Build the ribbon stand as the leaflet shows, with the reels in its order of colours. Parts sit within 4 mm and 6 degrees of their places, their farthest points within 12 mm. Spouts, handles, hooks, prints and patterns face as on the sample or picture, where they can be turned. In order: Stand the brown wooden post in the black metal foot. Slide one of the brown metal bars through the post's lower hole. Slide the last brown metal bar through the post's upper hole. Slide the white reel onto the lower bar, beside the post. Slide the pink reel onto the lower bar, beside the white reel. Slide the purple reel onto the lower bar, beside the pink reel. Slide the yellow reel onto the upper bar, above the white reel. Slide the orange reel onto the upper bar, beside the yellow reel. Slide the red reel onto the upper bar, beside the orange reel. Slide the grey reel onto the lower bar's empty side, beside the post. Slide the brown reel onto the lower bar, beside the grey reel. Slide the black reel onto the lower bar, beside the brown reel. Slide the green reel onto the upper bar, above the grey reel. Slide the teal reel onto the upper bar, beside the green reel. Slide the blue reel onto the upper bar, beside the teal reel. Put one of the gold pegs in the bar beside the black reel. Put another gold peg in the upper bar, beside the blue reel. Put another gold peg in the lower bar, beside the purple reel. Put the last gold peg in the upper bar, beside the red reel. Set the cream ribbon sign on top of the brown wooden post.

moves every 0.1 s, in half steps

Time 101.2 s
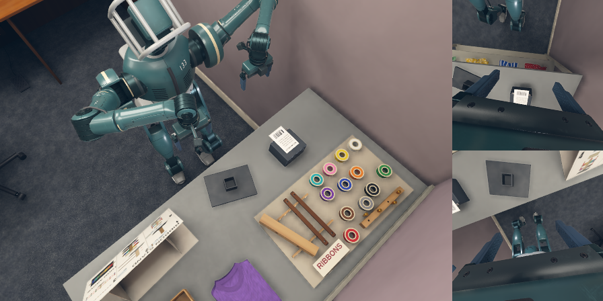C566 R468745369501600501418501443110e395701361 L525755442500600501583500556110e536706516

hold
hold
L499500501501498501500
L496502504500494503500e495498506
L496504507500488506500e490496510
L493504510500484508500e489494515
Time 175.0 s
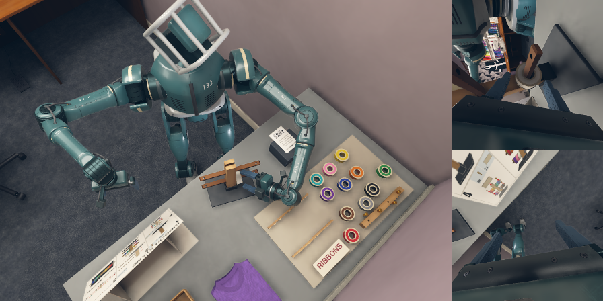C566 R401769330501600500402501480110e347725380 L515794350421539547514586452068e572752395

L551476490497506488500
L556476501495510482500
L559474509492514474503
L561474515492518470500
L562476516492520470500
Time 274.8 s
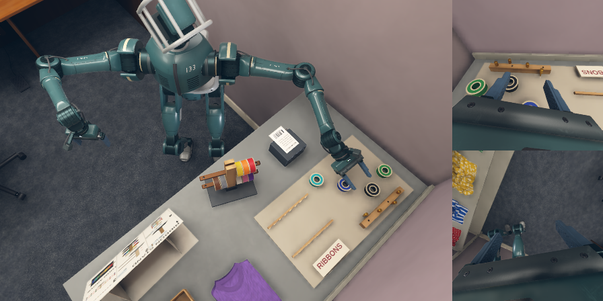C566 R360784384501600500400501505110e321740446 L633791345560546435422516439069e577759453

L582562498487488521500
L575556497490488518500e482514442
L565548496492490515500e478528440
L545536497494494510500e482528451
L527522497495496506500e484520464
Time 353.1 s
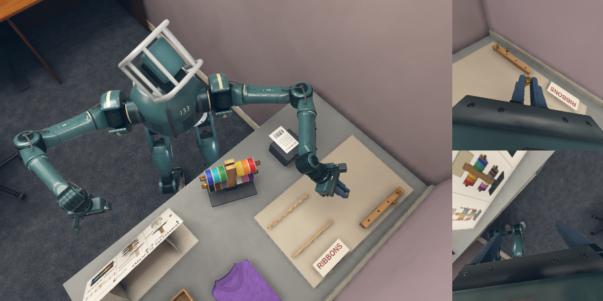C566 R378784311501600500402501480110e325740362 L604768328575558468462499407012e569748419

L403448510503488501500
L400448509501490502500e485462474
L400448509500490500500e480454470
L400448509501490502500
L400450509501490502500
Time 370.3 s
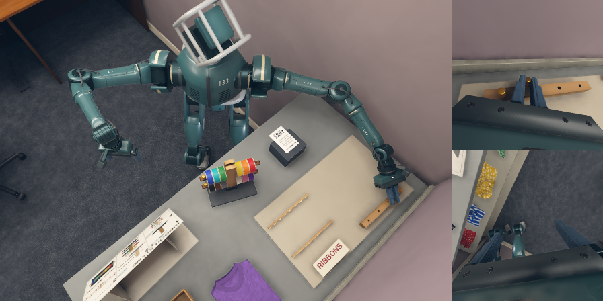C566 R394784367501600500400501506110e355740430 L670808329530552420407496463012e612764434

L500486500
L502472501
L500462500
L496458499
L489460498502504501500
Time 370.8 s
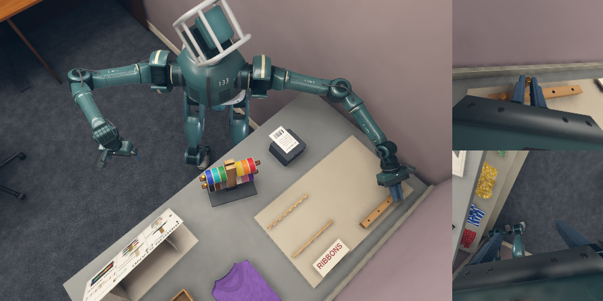C566 R394784367501600500400501506110e355740430 L669801329530552420407497463012e612762435

L470470492502510501500
L447482485503516503500
L419496477505524507500
L399504472505530507500
L386510472505534507500
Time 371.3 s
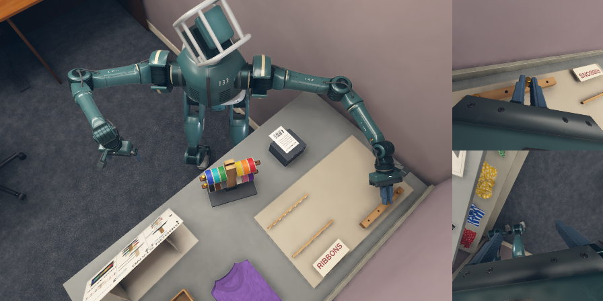C566 R394784367501600500400501506110e355740430 L652797325513556418402494480012e613762437

L383512472505534507500
L383512472505534507500
L384510475503534505500
L384508478500534506500
L382508479499532504500
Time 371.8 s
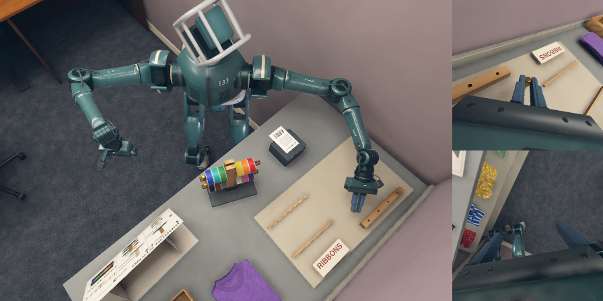C566 R394784367501600500400501506110e355740430 L621799318484558420401489512012e612762434

Re501500498 L384506480497532503500e494492479
L386504485496532502500
L388498497495534503500
L392496511495534503500
L395486525496534502500
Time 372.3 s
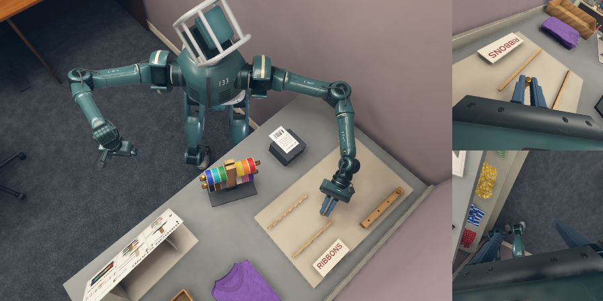C566 R394784367501600500400501506110e355740430 L590800316459554427410488542012e611761430

L396480536496536502500
L400476550493538502500
L405474560493538502500
L409472567493538502500
L411474571493538502500
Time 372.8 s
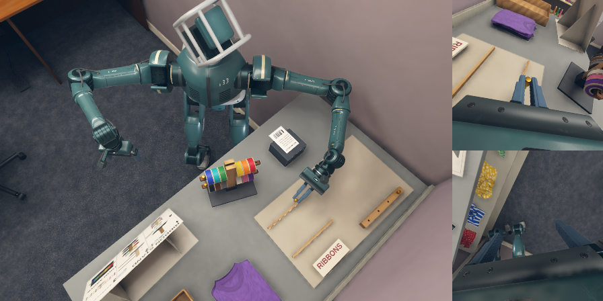C566 R394784367501600500400501506110e355740430 L563793330436550442430491570012e612762435

L411474574493536502500
L414474576493536502500
L417476579493536502500
L421478577493536502500
L424482571493534502500
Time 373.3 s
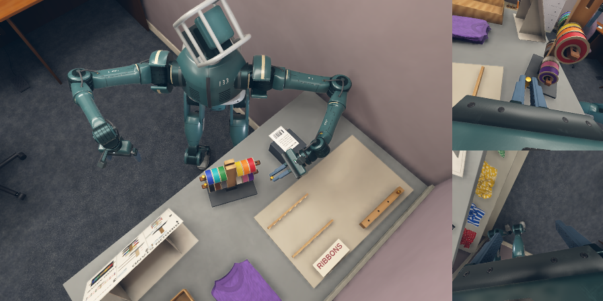C566 R394784367501600500400501506110e355740430 L539787351419546463457497590012e613763440

L431486557493528502500
L444494533496518502500
L458500511
L474504499500504500500e496490483
L487504497
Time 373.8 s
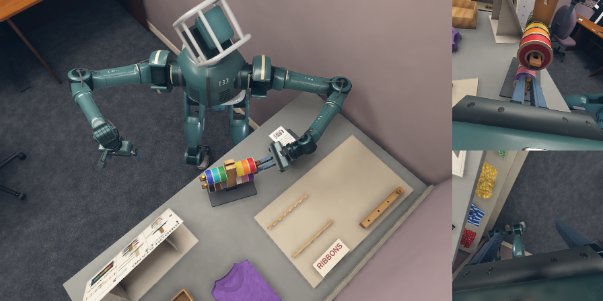C566 R394783367501600500400501506110e355740430 L526785359414544474471500596012e613762437

L494502498
hold
hold
hold
hold
L500500500
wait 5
L498502499501498498500
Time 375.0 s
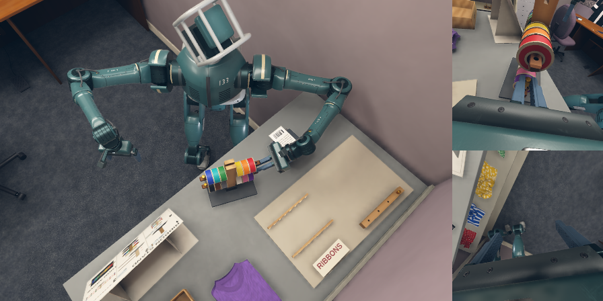C566 R394784367501600500400501506110e355739430 L525786359414544474471500596012e613761436

L498506499
L497508500
L500510500
L500510500
L500510500
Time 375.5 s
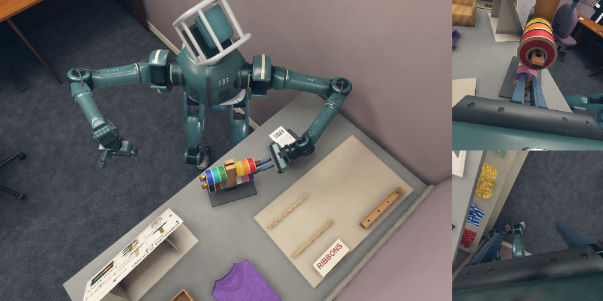C566 R394784367501600500400501506110e355739430 L525788358415545474470499595012e612762436

L500510500
L500510500
L500510500
L500510500
L500510500
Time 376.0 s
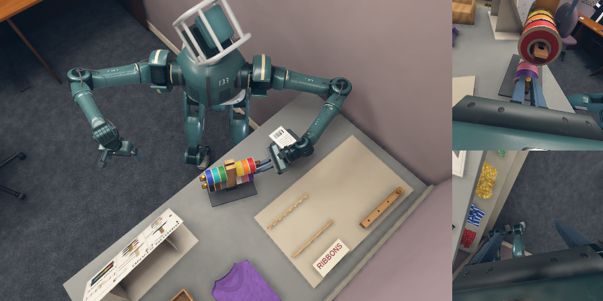C566 R394784367501600500400501506110e355739430 L525790359415545474470499595012e612762436

L500508500
L500506500
L500506500
hold
hold
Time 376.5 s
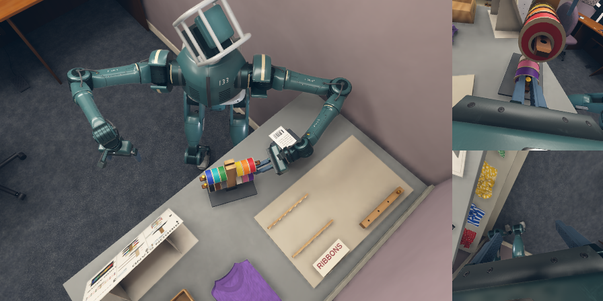C566 R394784367501600500400501506110e355739430 L525792358415545474470499595012e612762435

hold
hold
hold
L500500500500500500511
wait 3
L502498501
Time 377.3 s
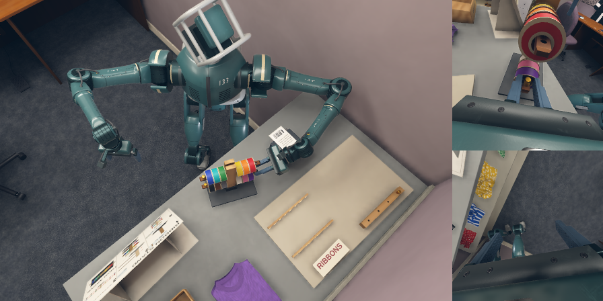C566 R394784367501600500400501506110e355739430 L525792358415545474470499595023e612762435

L506498502
L513494503
L520490504
L528488501500498500500
L538490496503496500500
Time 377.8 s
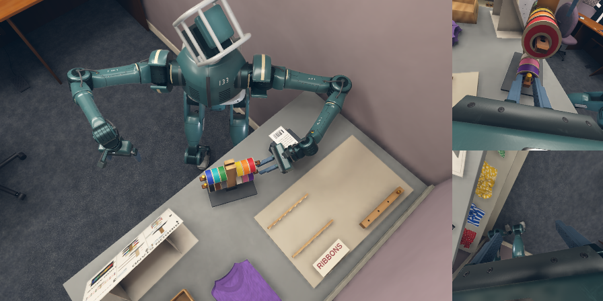C566 R394784367501600500400501506110e355739430 L530790359415545473469499595023e613762439

L553494482504490501500
L567500466507484504500
L581506454510480504507
L589508448511476502500
L594510444511474502500
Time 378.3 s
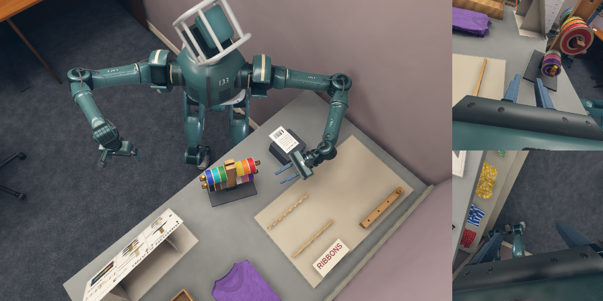C566 R394784367501600500400501506110e355739430 L551791348419546462453490588030e614763441

L597510447510472501500
L600510453508470499500
L604510458508470499500
L607510461507470498500
L607512463505468497500
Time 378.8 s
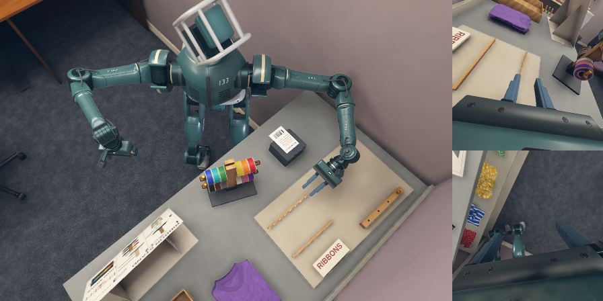C566 R394784367501600500400501506110e355739430 L579793336432549445431484571030e614763441

L609512470504468495500
L610510475504468495500
L611510480502466494500
L611510486502466494500
L614508494501466493500
